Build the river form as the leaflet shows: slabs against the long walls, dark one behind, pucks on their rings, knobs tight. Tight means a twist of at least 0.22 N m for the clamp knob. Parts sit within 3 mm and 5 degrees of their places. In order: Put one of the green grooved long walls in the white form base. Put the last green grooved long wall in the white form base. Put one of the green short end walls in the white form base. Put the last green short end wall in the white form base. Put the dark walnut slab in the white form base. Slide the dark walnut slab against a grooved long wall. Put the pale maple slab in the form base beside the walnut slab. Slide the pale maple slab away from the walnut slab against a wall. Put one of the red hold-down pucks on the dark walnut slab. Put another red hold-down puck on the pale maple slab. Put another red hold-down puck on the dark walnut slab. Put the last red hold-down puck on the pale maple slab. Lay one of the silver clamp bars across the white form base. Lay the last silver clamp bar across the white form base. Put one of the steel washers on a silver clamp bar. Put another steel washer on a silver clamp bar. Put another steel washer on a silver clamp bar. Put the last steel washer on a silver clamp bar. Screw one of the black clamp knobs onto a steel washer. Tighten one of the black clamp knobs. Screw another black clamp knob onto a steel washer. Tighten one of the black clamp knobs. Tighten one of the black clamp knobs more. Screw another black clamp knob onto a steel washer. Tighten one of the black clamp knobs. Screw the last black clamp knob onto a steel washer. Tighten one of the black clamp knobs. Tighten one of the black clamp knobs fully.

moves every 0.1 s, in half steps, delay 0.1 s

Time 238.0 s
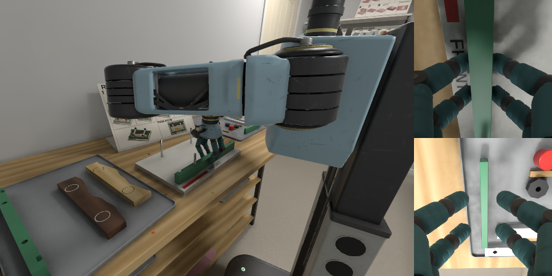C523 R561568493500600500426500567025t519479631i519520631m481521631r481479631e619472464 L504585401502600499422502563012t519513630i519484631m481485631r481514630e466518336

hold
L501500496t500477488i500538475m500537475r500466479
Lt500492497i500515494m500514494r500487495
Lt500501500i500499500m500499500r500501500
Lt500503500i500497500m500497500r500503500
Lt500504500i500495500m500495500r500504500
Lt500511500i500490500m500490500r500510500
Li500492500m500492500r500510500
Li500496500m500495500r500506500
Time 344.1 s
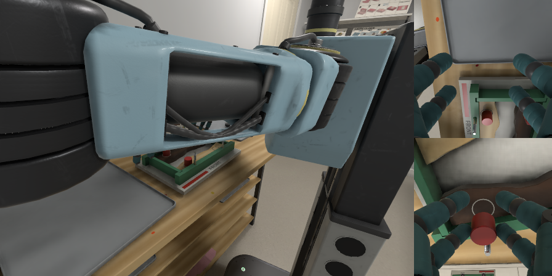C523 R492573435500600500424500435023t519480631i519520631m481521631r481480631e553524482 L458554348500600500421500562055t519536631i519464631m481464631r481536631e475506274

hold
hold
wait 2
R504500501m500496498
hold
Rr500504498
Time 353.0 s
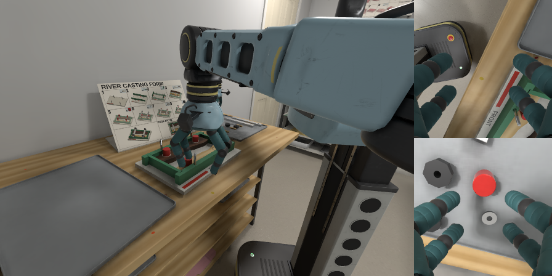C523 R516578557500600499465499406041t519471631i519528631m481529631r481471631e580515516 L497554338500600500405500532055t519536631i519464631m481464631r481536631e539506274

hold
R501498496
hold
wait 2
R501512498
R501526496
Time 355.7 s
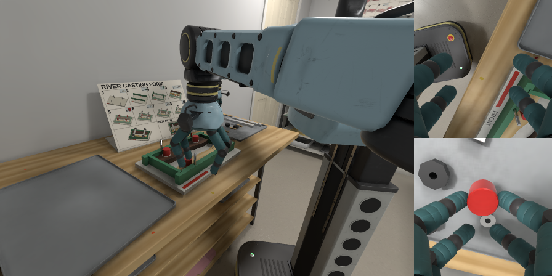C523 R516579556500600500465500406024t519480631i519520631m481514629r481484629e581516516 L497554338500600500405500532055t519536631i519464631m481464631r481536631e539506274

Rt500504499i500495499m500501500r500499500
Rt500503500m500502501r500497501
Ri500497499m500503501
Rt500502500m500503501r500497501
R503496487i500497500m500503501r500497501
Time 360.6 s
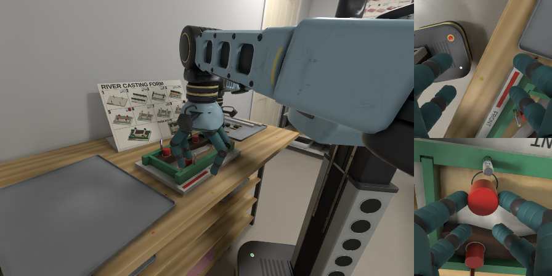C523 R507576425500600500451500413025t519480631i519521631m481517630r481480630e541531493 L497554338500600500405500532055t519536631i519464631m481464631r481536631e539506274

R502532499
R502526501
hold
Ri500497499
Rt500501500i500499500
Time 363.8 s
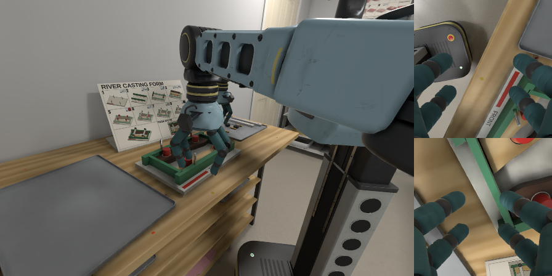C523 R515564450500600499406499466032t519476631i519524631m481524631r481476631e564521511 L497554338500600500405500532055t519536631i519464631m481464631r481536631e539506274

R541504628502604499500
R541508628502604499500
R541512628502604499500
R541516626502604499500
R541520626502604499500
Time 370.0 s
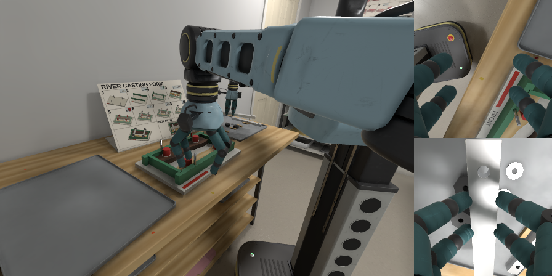C523 R534573516499600501518499598019t519483630i519518630m481518631r481483630e608500513 L497554338500600500405500532055t519536631i519464631m481464631r481536631e538506274

R447464367498420501500
R448464369498420501500
R448464369500420500500
R450470371500420500500
R450476371500420500500
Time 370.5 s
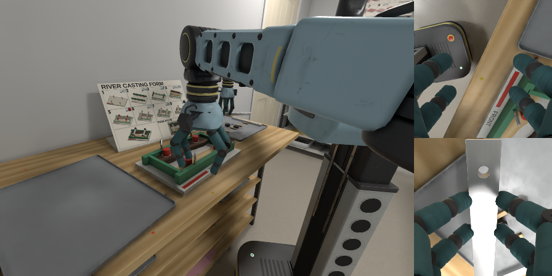C523 R524566490500600500464499593019t519483630i519518630m481518631r481483630e594508517 L497554338500600500405500532055t519536631i519464631m481464631r481536631e539506274

R450484371498420501500
R448492371498420501500e371562481
R448496369498420501500e365556468
R448500369500422500500e364550456
R450500369501422502500
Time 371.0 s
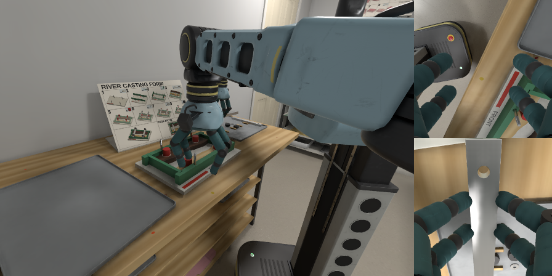C523 R514564467500600500424500565019t519483630i519518630m481518631r481483630e574518515 L497554338500600500405500532055t519536631i519464631m481464631r481536631e539506274

R450500371501422502500
R450500371501420502500
R450500371501420502500
R450500371501420502500
R450502371501420502500
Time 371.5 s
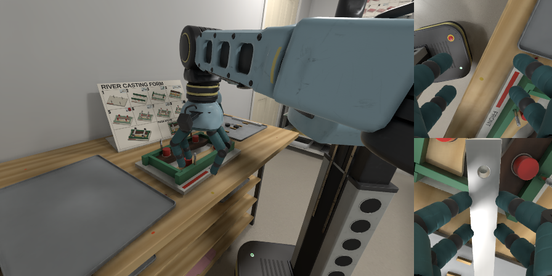C523 R503565439500600500401500510019t519483630i519518630m481518631r481483630e544526498 L497554338500600500405500532055t519536631i519464631m481464631r481536631e539506274

R450500371499420502500
R451500372499420502500e422494395
R451500372499422502500t500528485i500456467m500455467e428486389
R451502372501422502500e437482384
R449502375501422502500
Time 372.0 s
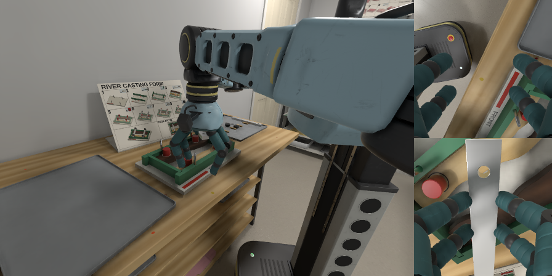C523 R492565414500600500410500457019t519483630i519518630m481518631r481483630e528525476 L497554338500600500405500532055t519536631i519464631m481464631r481536631e539506274

R453500380499426502500
R461500401499438502500
R471500425499452502500
R482500457499470502500
R491498482
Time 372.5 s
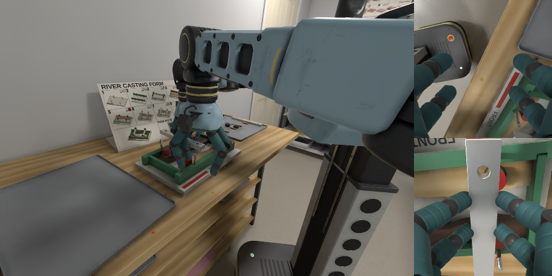C523 R484566392500600501437501422019t519483630i519518630m481518631r481483630e522522457 L497554338500600500405500532055t519536631i519464631m481464631r481536631e539506274

R497498497
R501498502499500502500
hold
R502498501
R502502501501500502500
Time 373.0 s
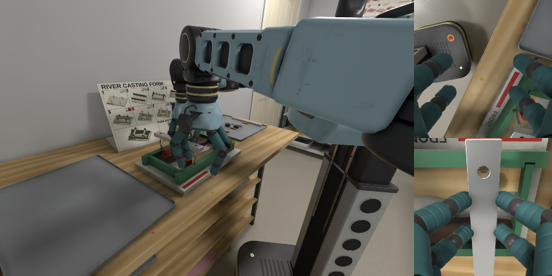C523 R483566391499600500440499420019t519483630i519518630m481518631r481483630e522522456 L497554338500600500405500532055t519536631i519464631m481464631r481536631e539506274

R502508501
R501514504502500501500
R501516504
R501516504
R502514501
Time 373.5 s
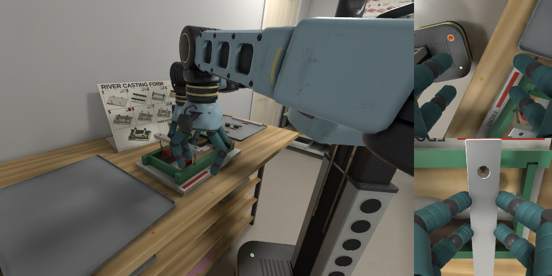C523 R483569391499600501440500420019t519483630i519518630m481518631r481483630e522523456 L497554338500600500405500532055t519536631i519464631m481464631r481536631e539506274

R502510501501500502500
hold
hold
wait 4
R504498505
hold
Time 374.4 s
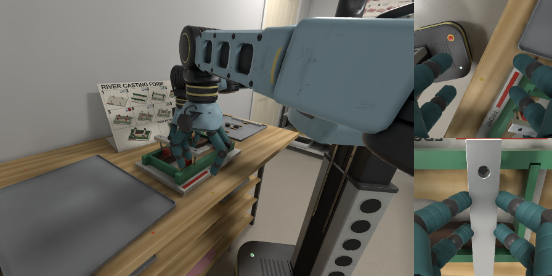C523 R483570391498600501440500420019t519483630i519518630m481518631r481483630e522524456 L497554338500600500405500532055t519536631i519464631m481464631r481536631e539506274

hold
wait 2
R505508503
R505518503
R505528503
R503530503
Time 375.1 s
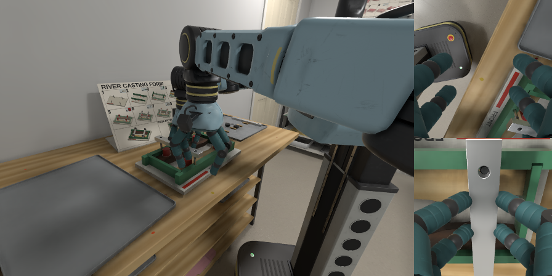C523 R483572391498600501440500420019t519483630i519518630m481518631r481483630e523525457 L497554338500600500405500532055t519536631i519464631m481464631r481536631e539506274

R503526503
R503520503
hold
hold
Rt499527486m500455466
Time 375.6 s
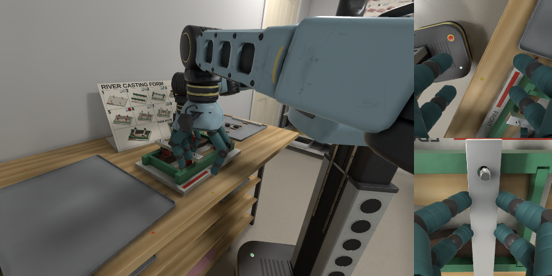C523 R483575391498600501440499420019t519483630i519518630m481518631r481483630e523526457 L498553338500600500405500532055t519536631i519464631m481464631r481536631e539506274

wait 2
R503504503499500498500
R502496506496500499500
R502488508494498500500
R502484508492498500500
R504488507
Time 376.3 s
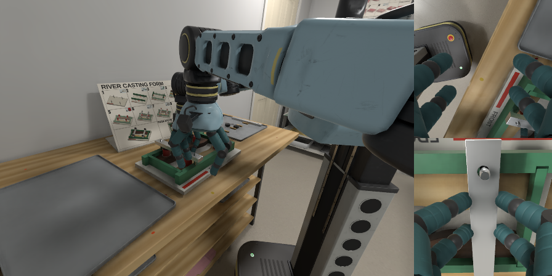C523 R483575392498600499440498420019t518483630i519518630m481518630r481483630e523527459 L497554338500600500405500532055t519536631i519464631m481464631r481536631e539506274

R505498505
R505508505500500500500
R505514503502500499500
R504514501506498500500
R504512501509498502500
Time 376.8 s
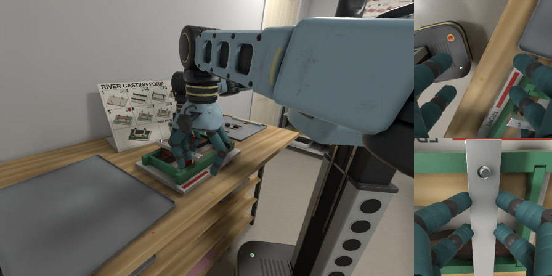C523 R483575392499600497440497420019t518483630i519518630m481518630r481483630e524527459 L497554338500600500405500532055t519536631i519464631m481464631r481536631e539506274

hold
R504502501
hold
hold
hold
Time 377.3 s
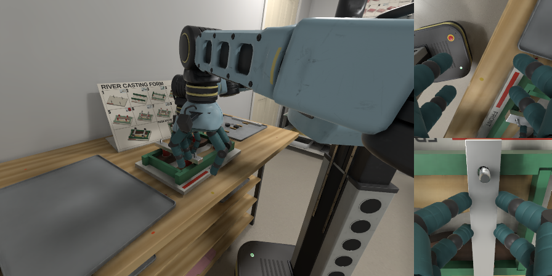C523 R483577391498600501440499420019t518483630i519518630m481518630r481483630e523527457 L497554338500600500405500532055t519536631i519464631m481464631r481536631e539506274

hold
R503498503
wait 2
R504500505500500500500t500514494i500474487m500474487r500525488
Rt500499500i500499500m500501500r500501500
Rt500498500i500502500m500502500r500498500
Rt500496500i500503500m500503500r500496500
Rt500492501i500506500m500507500r500491500
Rt500492501i500507500m500507500
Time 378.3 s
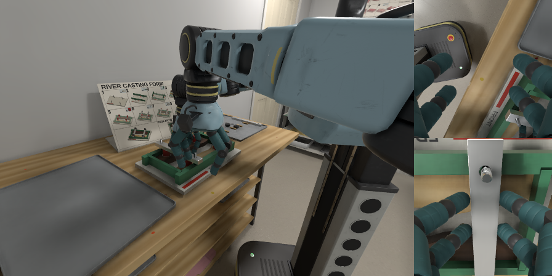C523 R483577392498600501440499420029t518478630i519523631m481523631r481478631e523527457 L497554338500600500405500532055t519536631i519464631m481464631r481536631e539506274

hold
Ri500503500m500502500
R502494499
R502486501
R502480501t500499500
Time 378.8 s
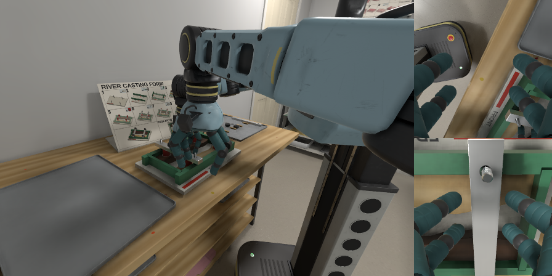C523 R483576392498600501440499420039t518473631i519528631m481528631r481473631e523527457 L497554338500600500405500532055t519536631i519464631m481464631r481536631e539506274

R502476501e496484499
R502468501
R502458501
R507450511500504500500
R513448525500514500500
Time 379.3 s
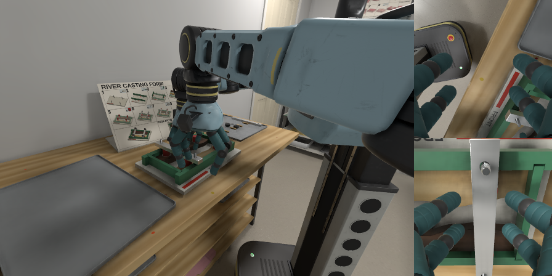C523 R483570392498600501440499420040t518472631i519528631m481528631r481473631e522524458 L497554338500600500405500532055t519536631i519464631m481464631r481536631e539506274

R527458553500530500500
R542472584498548501500
R553488612498564499500
R560496629499574498500e549502628
R564500636499580498500e561488631
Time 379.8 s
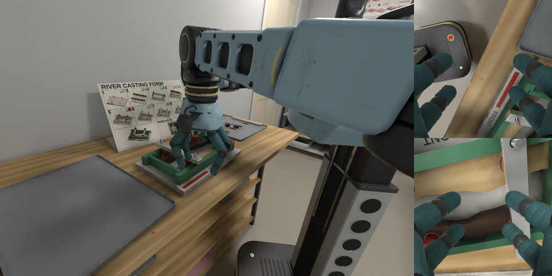C523 R490564407497600500418498443040t518472631i519528631m481528631r481473631e527525474 L497554338500600500405500532055t519536631i519464631m481464631r481536631e539506274

R566500637499580498500e572486628
R568500637499582498500e585492622
R569500639499582496500e598498614
R569500639499582496500e608490607
R569500639499582496500
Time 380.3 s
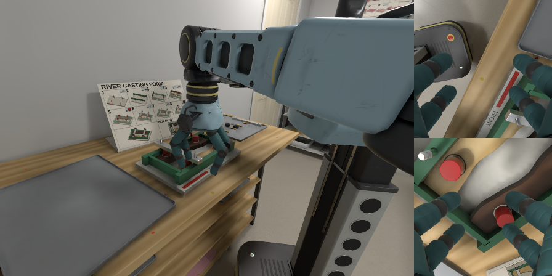C523 R503564434497600500400497494040t518472631i519528631m481528631r481473631e544522499 L497554338500600500405500532055t519536631i519464631m481464631r481536631e539506274

R568500637501580498500
R568500637501582498500
R566502637501582498500
R566504637499582496500
R566508637499582498500
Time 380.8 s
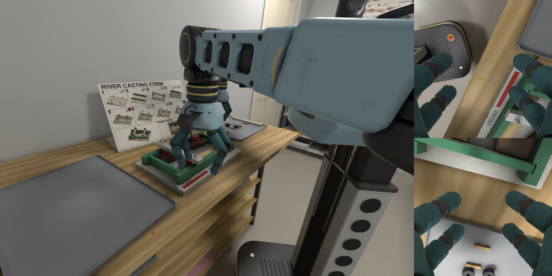C523 R516565461498600500412498548040t518472631i519528631m481528631r481473631e571517514 L497554338500600500405500532055t519536631i519464631m481464631r481536631e539506274

R566512637499580498500
R568516635499580498500
R565518633499580498500
R565522633500580500500
R565524633502578499500
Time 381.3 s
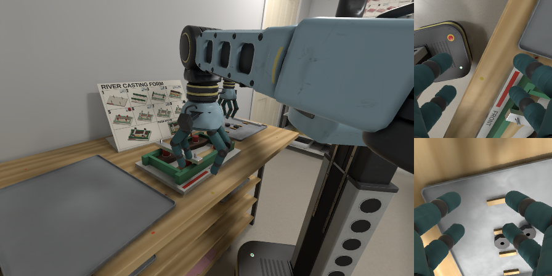C523 R528568488499600499450500587040t518472631i519528631m481528631r481473631e600506516 L497554338500600500405500532055t519536631i519464631m481464631r481536631e539506274

R565524633502578499500
R565524633501578498500
R565522633500580500500e557474474
R565522633500580500500e548480477
R565524633502580499500e538486481
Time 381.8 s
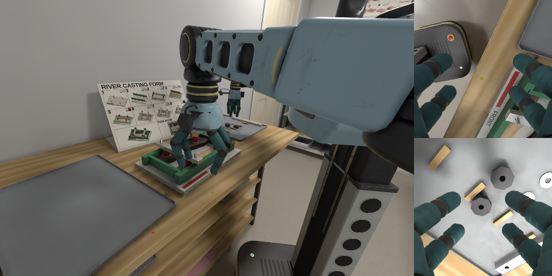C523 R541573515499600499502501600040t518472631i519528631m481528631r481473631e615498511 L497554338500600500405500532055t519536631i519464631m481464631r481536631e539506274

R565524632502578499500e525490487
R565524632501578498500e515498494
R564524630502578499500
R559520617502570499500
R546516593502556499500
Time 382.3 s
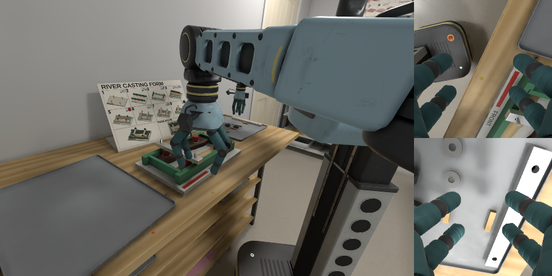C523 R553578541499600499553501585040t518472631i519528631m481528631r481473631e618497509 L497554338500600500405500532055t519536631i519464631m481464631r481536631e539506274

R531510562502538499500
R517506533
R508502512
hold
hold
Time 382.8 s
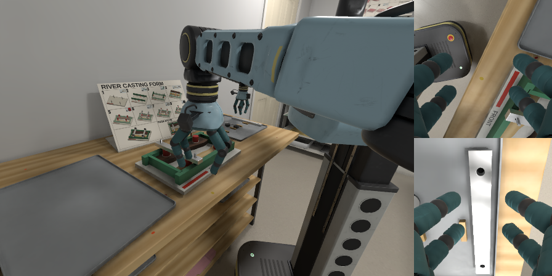C523 R557580549499600500566500575040t518472631i519528631m481528631r481473631e618498509 L497554338500600500405500532055t519536631i519464631m481464631r481536631e539506274

hold
hold
hold
R500498494
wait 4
R505512495
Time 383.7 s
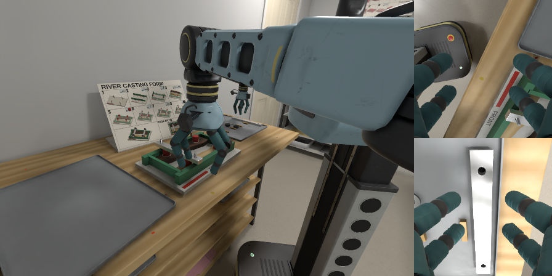C523 R557579548499600500566500575040t518472631i519528631m481528631r481473631e618498509 L497554338500600500405500532055t519536631i519464631m481464631r481536631e538506274

R508526492
R511546487
R513554486
R509550489
R507538494t500504500i500495500m500495500r500504500
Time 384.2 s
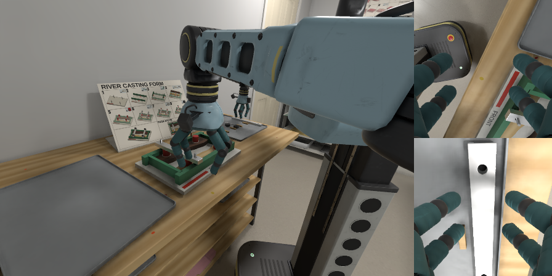C523 R558588547500600500566500575040t518472631i519528631m481528631r481473631e617498510 L497554338500600500405500532055t519536631i519464631m481464631r481536631e539506274

R503522497500500500500
Rt500504500m500495500r500504500
Rt500504500i500496500m500495500r500504500
R501502498t500504500i500496500r500504500
Rt500504500i500496500m500496500r500504500
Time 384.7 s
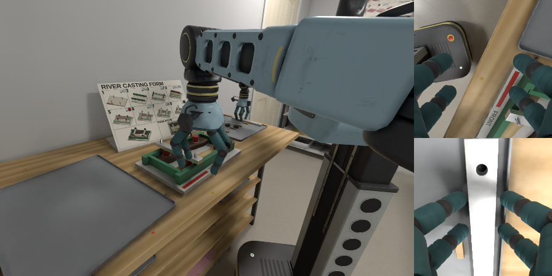C523 R559590547500600500566500575028t518478631i519523631m481523631r481478631e616499510 L497554338500600500405500532055t519536631i519464631m481464631r481536631e539506274

Rt500504500i500501500m500501500r500504500
Rt500504500i500501500m500501500r500504500
Rt500504500r500504500
R501496498t500504500r500504500
R502486499t500499500r500504500
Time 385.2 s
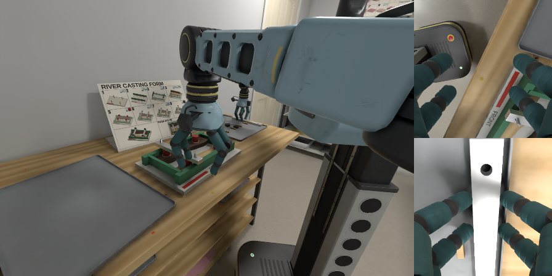C523 R559590546500600500566500575024t518483631i519524631m481524631r481483631e616499510 L497554338500600500405500532055t519536631i519464631m481464631r481536631e538506274

R502466499t500505498i500490497m500490497r500508497
R502446499t500518492i500471488m500471488r500526487
R501438498t500523489i500465483m500466483r500532481
R501444498t500518491i500473485m500473485r500526484
R501462498t500495505i500507506m500505505r500493506
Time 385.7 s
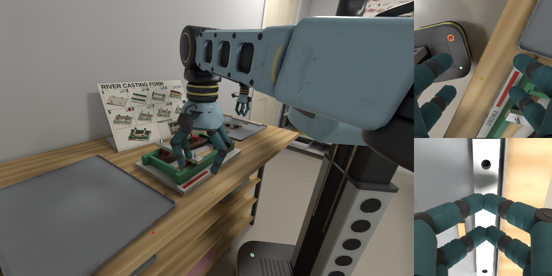C523 R559582546500600500566500575000t518495626i519506625m481508626r481498625e619497509 L497553338500600500405500532055t519536631i519464631m481464631r481536631e539506274

Ri500507506r500494506
R502492499t500497504i500504505m500503504r500496505
R502496499t500502501i500500502m500499502r500501502
Rt500504501i500497501m500497501r500503501
Rt500504500i500495500m500495500r500503500
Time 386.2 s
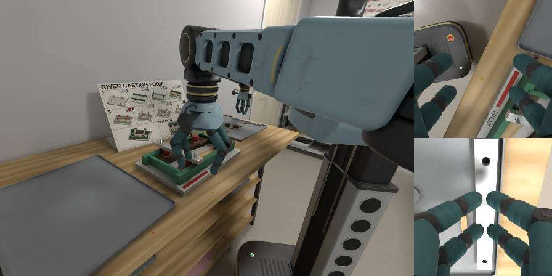C523 R559579546500600500566500575002t518493631i519510631m481511631r481494631e619496508 L497554338500600500405500532055t519536631i519464631m481464631r481536631e538506274

Rt500486500i500511500m500510500r500485500
Rt500478500i500519500m500518500r500477500
hold
Rt500490499r500488499
hold
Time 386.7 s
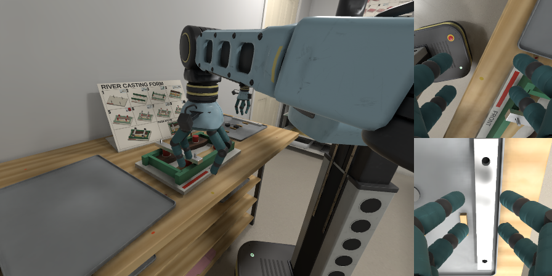C523 R559579546500600500566500575037t518473631i519526631m481526631r481474632e619496508 L497554338500600500405500532055t519536631i519464631m481464631r481536631e538506274

hold
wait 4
R502512499
R504528501500502500500
R504548501e486516510
R504558501e486518510
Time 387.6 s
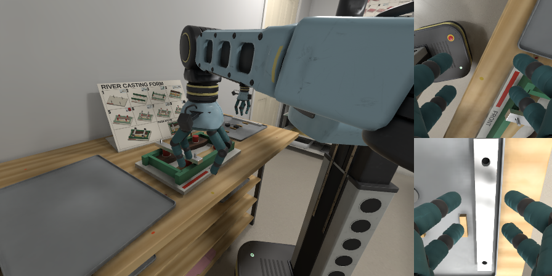C523 R559582547500600500567500575040t518472631i519528631m481528631r481472631e618497509 L497554338500600500405500532055t519536631i519464631m481464631r481536631e539506274

R504552501
R504538499t500504500i500494499m500494499r500505500
R504520499
R501510498t500504500i500495500m500495500
Rt500504500i500496500m500496500r500505500
